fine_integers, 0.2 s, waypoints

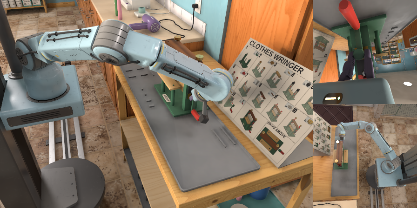R 576 -269 105, 1 71 -71, -100 1 -1, 23. Base. Camera 177 -967 644, 28 76 -58, 94 -34 1
57599,-26945,10465,-17519,17595,7213,2312,0,0,0

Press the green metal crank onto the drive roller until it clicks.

57651,-26935,10464,-17549,17545,7248,1340,2,29,4
